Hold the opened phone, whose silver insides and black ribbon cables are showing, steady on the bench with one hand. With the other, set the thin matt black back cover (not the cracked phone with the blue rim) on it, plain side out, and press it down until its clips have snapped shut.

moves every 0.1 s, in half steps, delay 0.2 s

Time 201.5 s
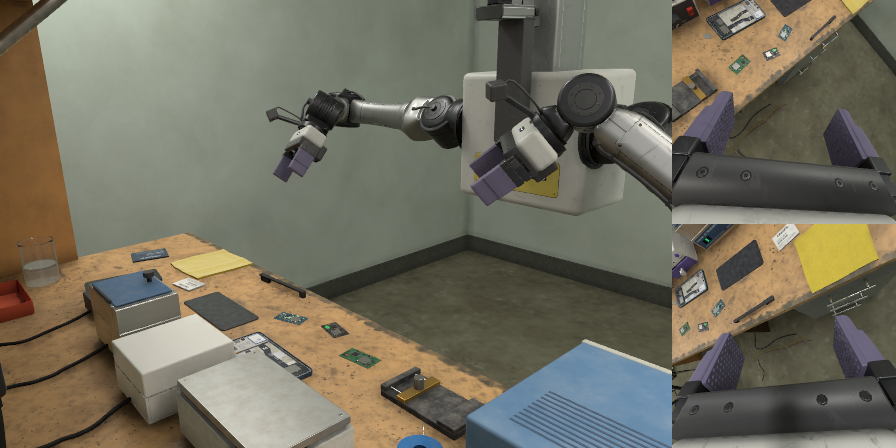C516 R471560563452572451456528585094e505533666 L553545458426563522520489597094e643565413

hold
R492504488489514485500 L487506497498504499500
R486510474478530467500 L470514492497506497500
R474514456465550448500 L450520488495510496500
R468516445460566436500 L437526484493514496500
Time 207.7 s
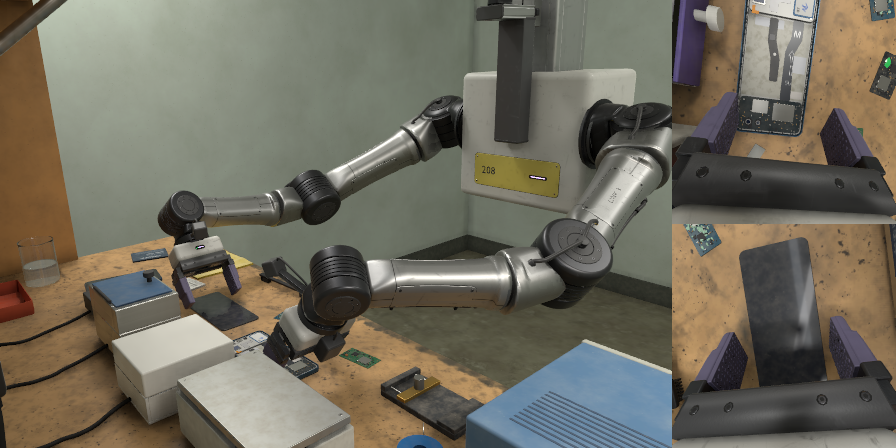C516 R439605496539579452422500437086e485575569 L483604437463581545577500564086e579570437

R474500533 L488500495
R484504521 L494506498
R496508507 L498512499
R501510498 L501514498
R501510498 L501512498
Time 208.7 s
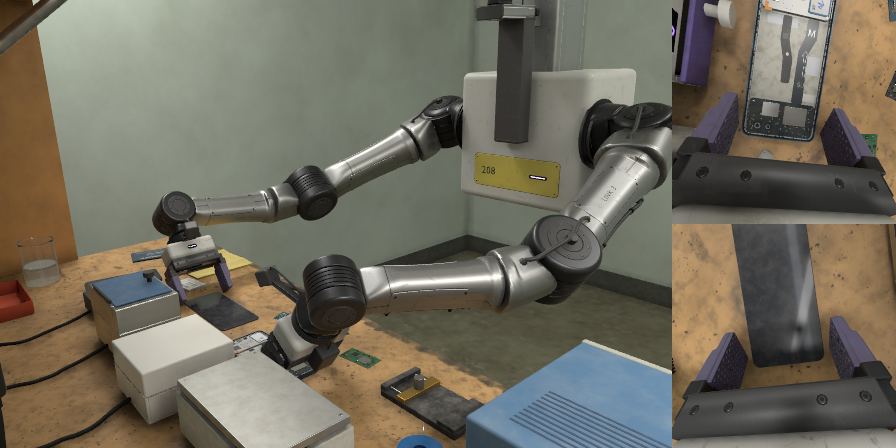C516 R434607503539579452422500437086e483573571 L481606435462581544576500565086e577570439

hold
hold
hold
hold
L502500501500500500492
hold
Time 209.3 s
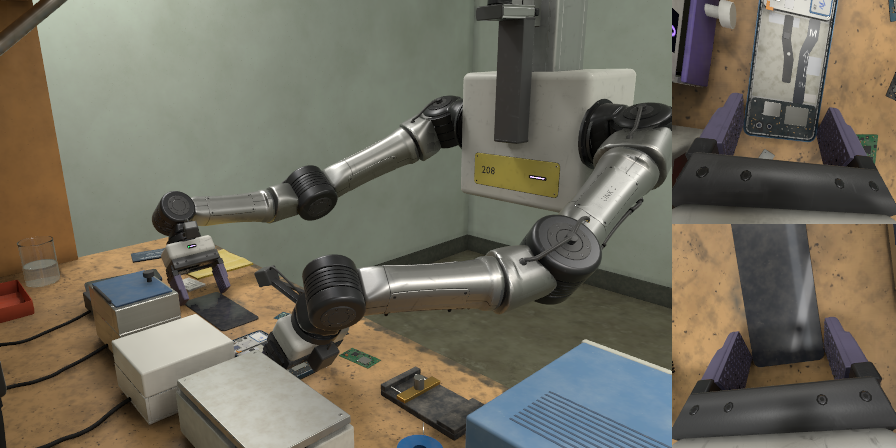C516 R433607503539579452422500437076e483573571 L481606435462581544576500565077e577570439

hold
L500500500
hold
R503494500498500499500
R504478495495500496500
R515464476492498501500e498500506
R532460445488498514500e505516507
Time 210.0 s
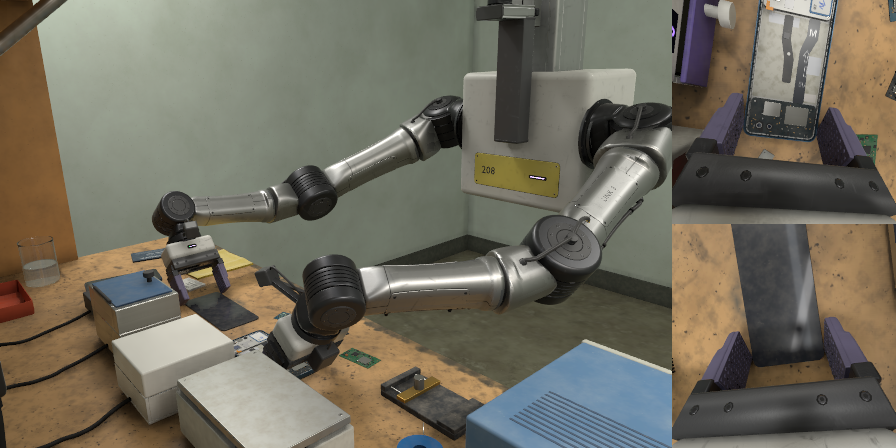C516 R434606503539578452422500437076e483573571 L481607435462581544576500565077e577570439

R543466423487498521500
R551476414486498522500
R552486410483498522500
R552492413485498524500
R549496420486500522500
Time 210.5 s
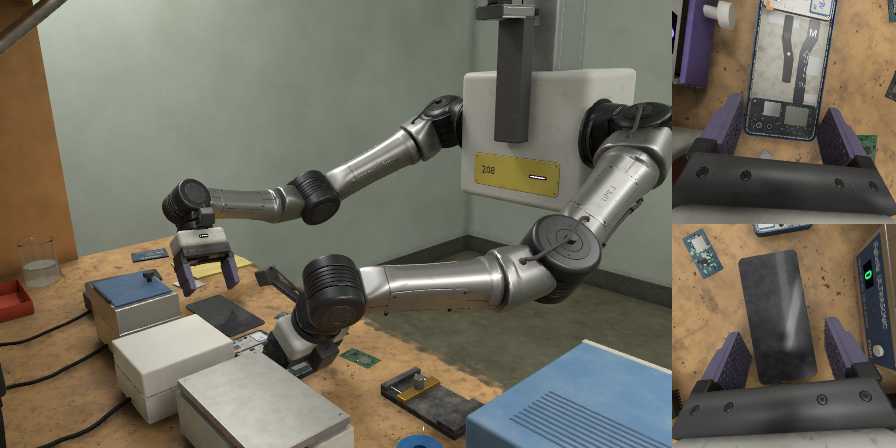C516 R442598489531578445424485436077e485576570 L481607436462581544576500565077e577569439

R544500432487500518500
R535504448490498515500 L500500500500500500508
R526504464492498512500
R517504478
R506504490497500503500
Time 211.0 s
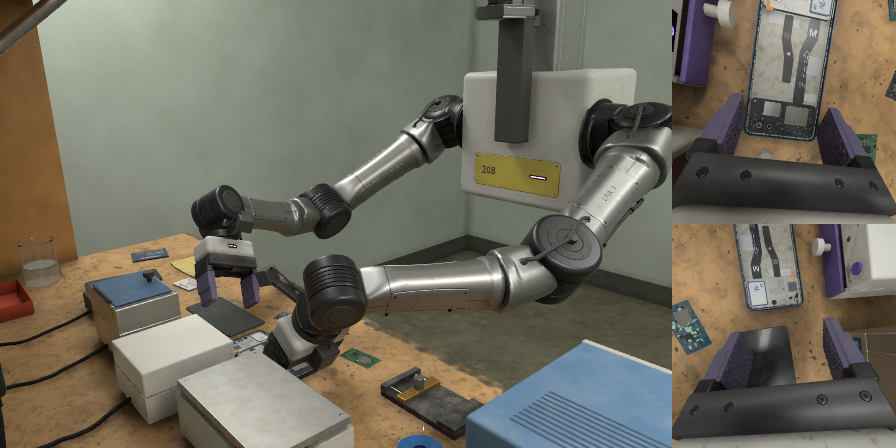C516 R454597469518575436430464439070e491582564 L481607435462581544576500565077e577569439

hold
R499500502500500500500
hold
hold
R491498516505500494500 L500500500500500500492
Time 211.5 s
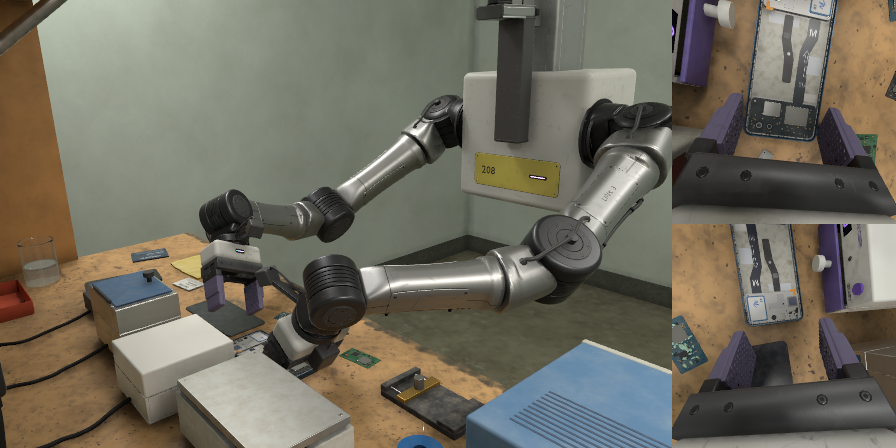C516 R456598466516574434431461439067e492584563 L481607435462581544576500565077e577569439

R478496537511500488521
R461496559516500479500
R454502574520498475500
R451510580522498472500
R453520578522498472500
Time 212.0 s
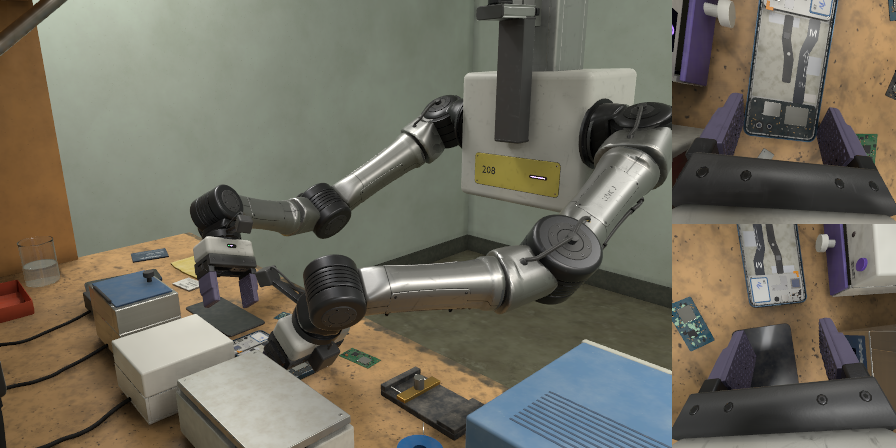C516 R452597473522577440428471437067e489581565 L481607435462581544576500565077e577570439

R462522562518498476500
R475518544514498483500
R489510522508500491500
R496504507
hold
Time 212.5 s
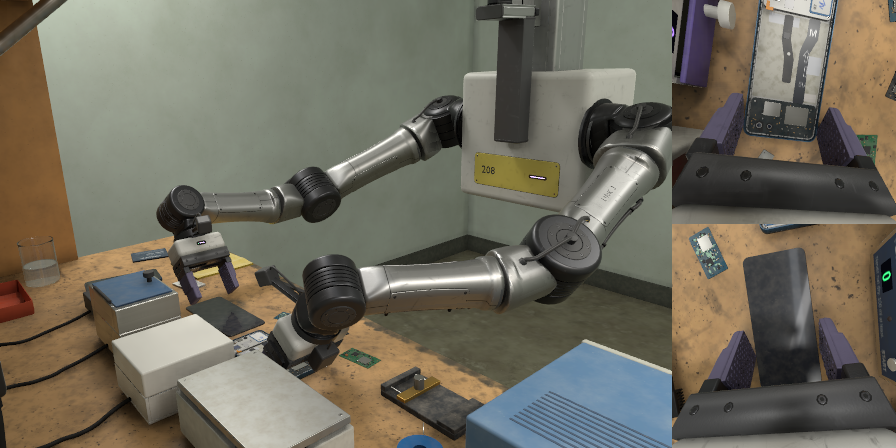C516 R441601491541579453426498433069e485572565 L481607435462581544576500565077e577570439

hold
hold
hold
R505512494
R508522491
R508522491502500501500
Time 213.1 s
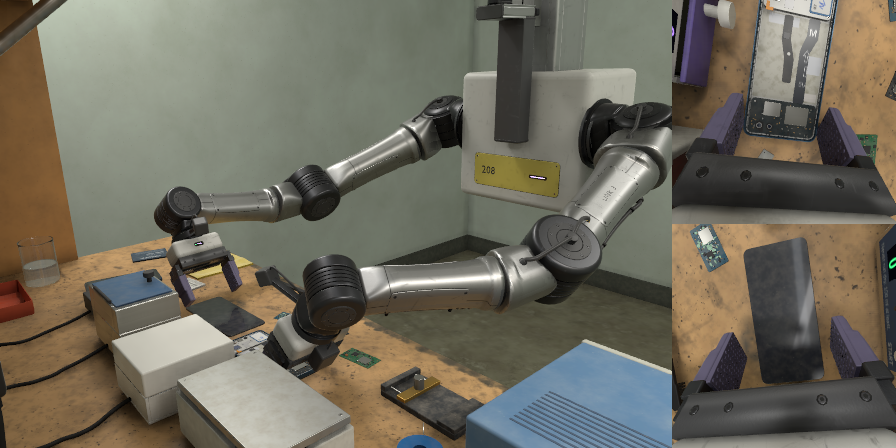C516 R441602492541579454426500433088e485571565 L481607435462581544576500565077e577569439

R503514497
R500510500
R499510502
hold
hold
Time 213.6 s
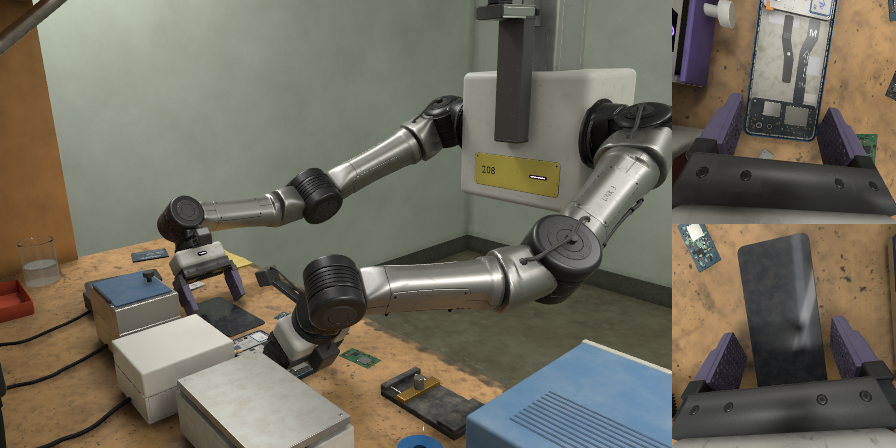C516 R442606490541579455426500433088e486573564 L481607435462581544576500565077e577569439

R500502500500500500479
hold
hold
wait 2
R500502500
hold
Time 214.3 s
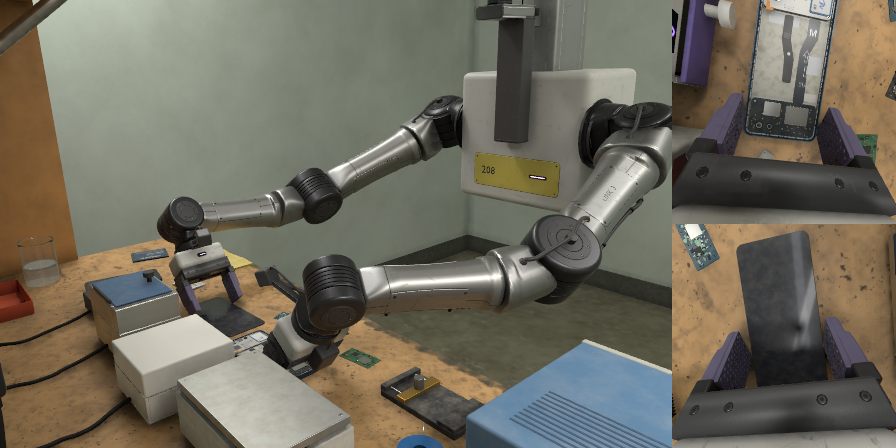C516 R442607490541579455426500433077e486573563 L481607435462581544576500565077e577570439

hold
R500486500497502497500 L503500503
R503470497493500496500 L508500507
R510462485492500501500 L509500508
R522468469492500509500 L508500507
R539476446489500519500
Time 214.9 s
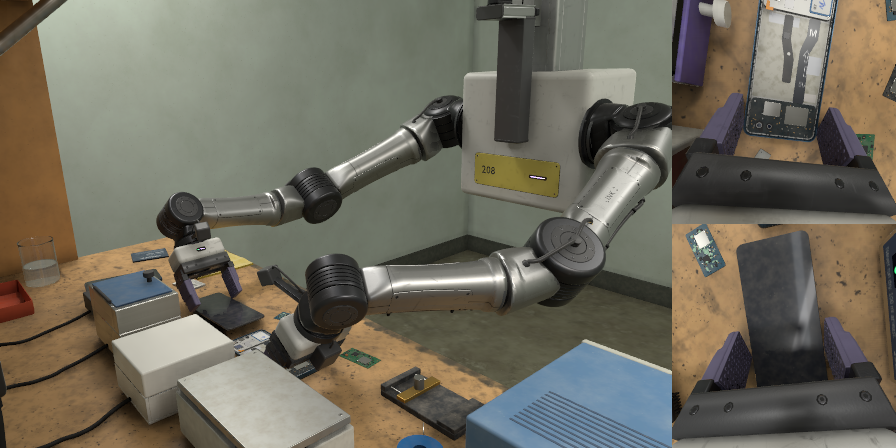C516 R442603490542577452425499433076e485573564 L482607436462581544576500565077e578570439

R553480430485500524500 L503500500
R561486421482500527500e521536494
R560490419482502527500e522532490
R552496428483500522500e520526486 L500500500
R543502442487500518500 L500500500500500500508
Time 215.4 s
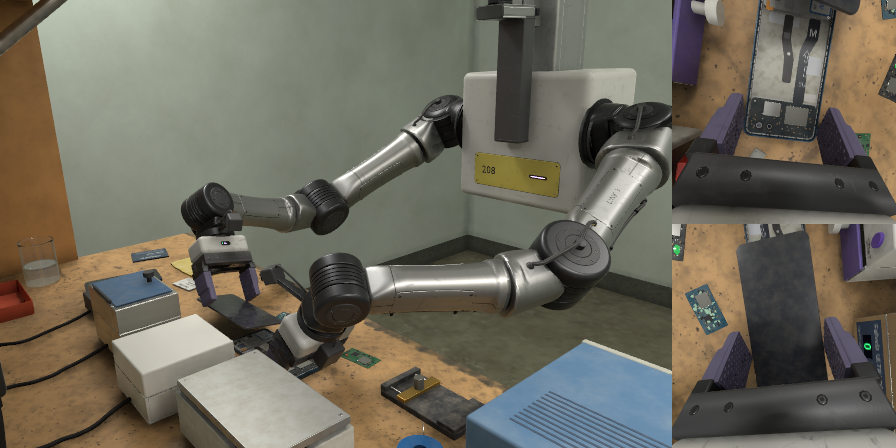C516 R452598476529578444427480435076e489580564 L483607437462581544576500565077e579571438

R531506458491500513500
R524506470494500510500
R510504485
R504500495499500502500
hold
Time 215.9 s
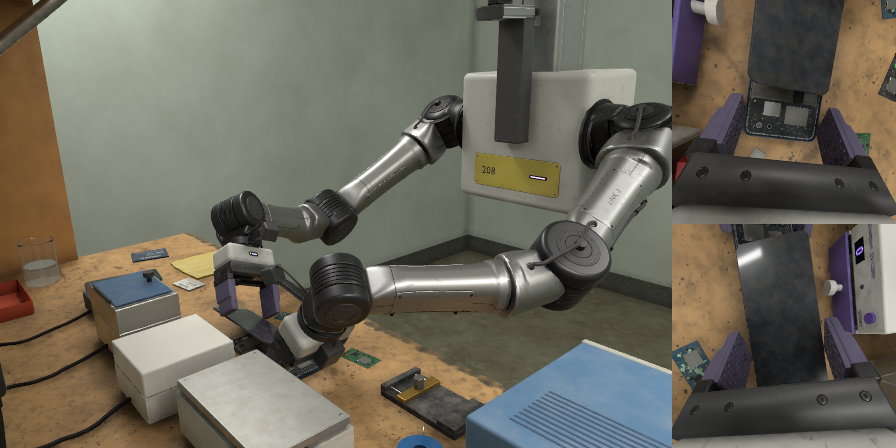C516 R463598461516575436432461438076e494585561 L483607437462581544576500565077e579571438

hold
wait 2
R509506487
R518510473
R525510466499502502500
R524508470500502500500
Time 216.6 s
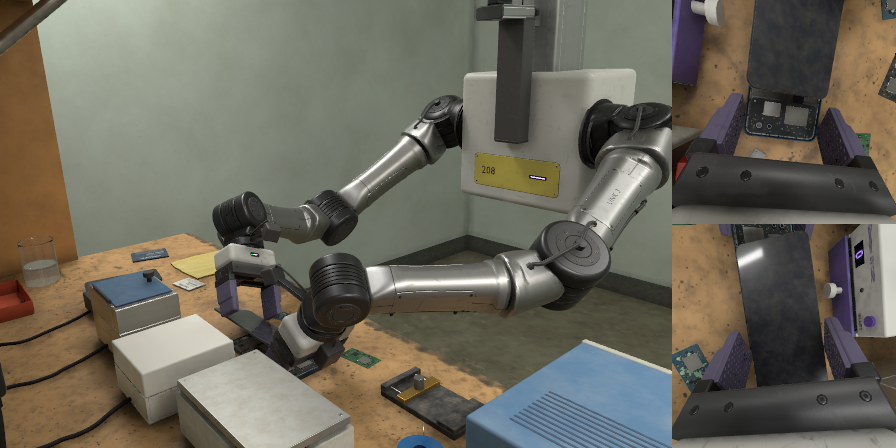C516 R464598461516575435432461438076e494585560 L483607437462581544576500565077e579571438

R517510480511500488500
R508512488521500476500
R505512491525502471500
R504514493525502471500
R505514491524502473500
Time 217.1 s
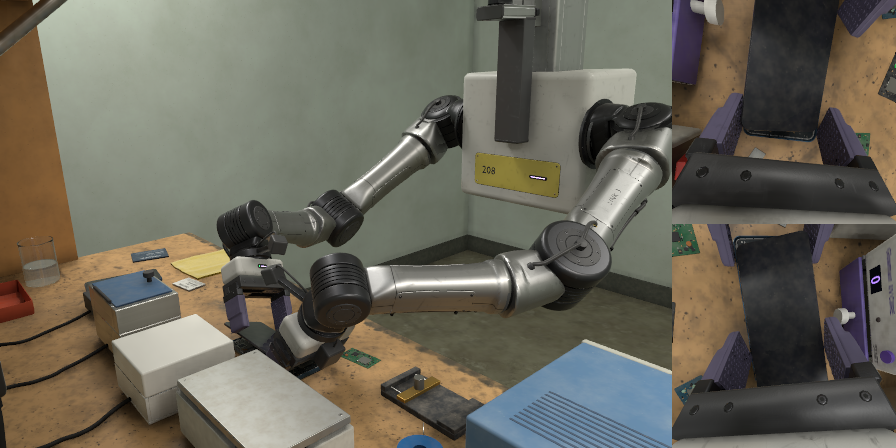C516 R469601454522577441428471436076e497582552 L483607437462581544576500565077e579571438

R508512488521500479500
R506506490513500488500
hold
R503500500501500498500
hold
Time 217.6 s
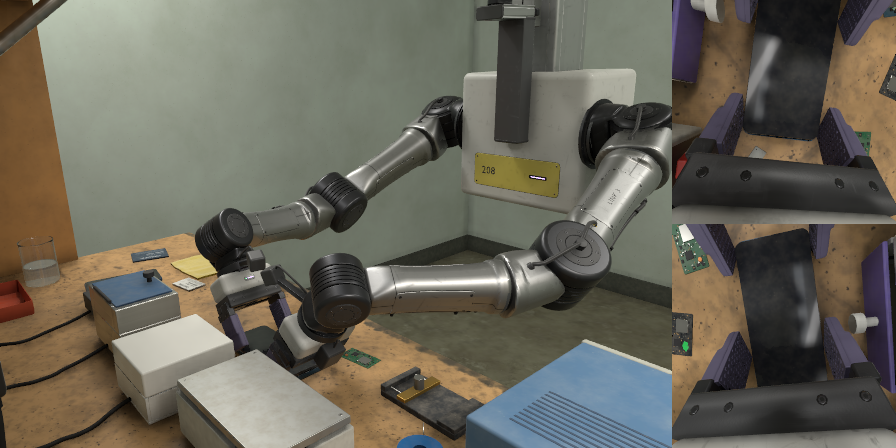C516 R469604452537581455425498434076e499570540 L483607436462581544576500565077e579571438

hold
R503502497498500499500
R504504495497500497510
R504504495497500497507
hold
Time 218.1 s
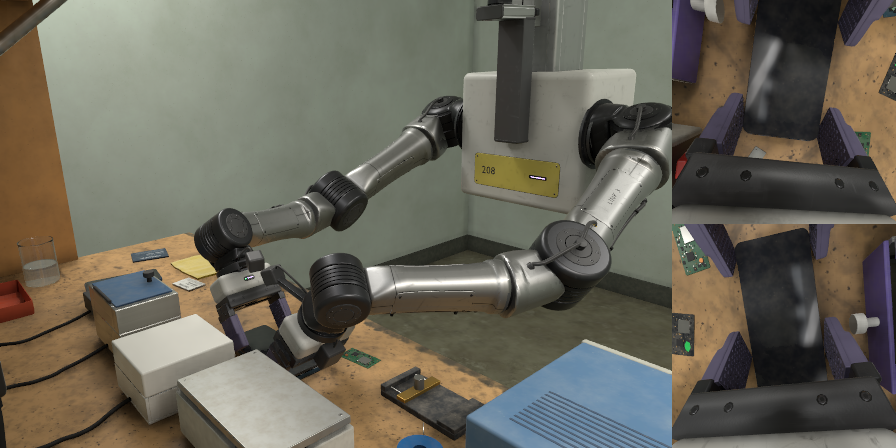C516 R470604452538581456424500435076e499570539 L483607436462581544576500565077e579571438

hold
R499498502
R499486502
R501476498498500499479
R510480485489500491500
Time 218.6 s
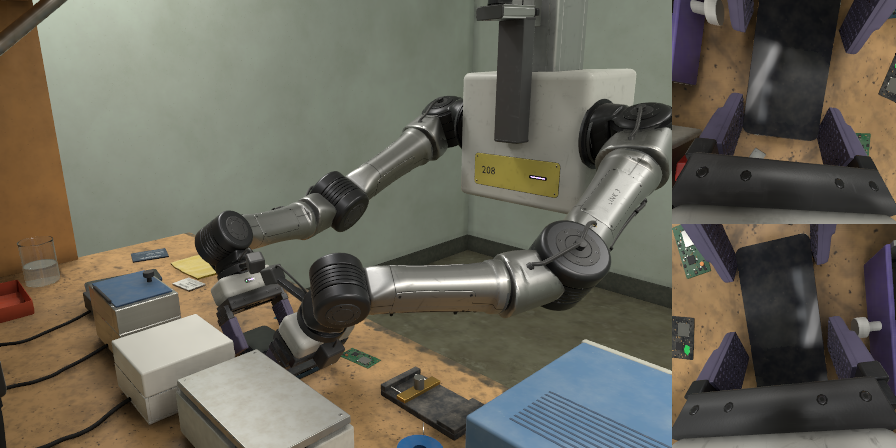C516 R470605451539580455424500434083e499570539 L483607437462581544576500565077e579571438

R520490475482500484500
R517498480485500487500
R508500491
hold
R497500500500500500492
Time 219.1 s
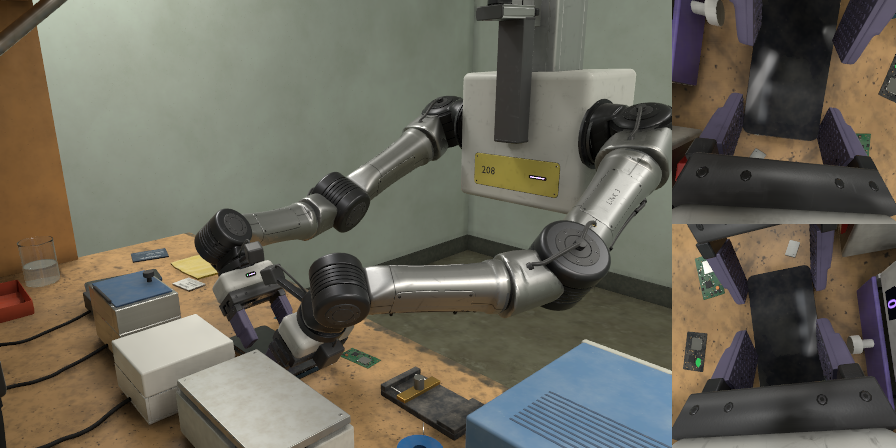C516 R473601448545573448424500434062e500571538 L483607437462581544576500565077e579571438

hold
R500500500
hold
hold
R500512500
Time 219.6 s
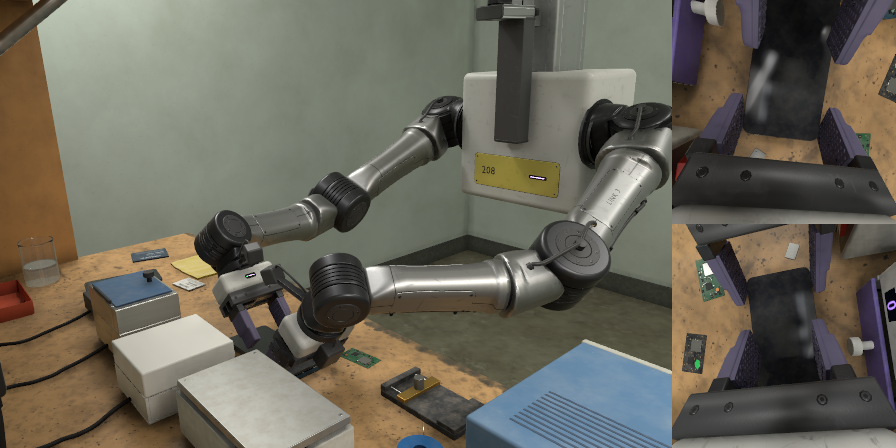C516 R473601448545572448424500435054e500570538 L483607437462581544576500565077e579571438

R502522501
R503530503
R503528503
R505528504
R503526505502500501500
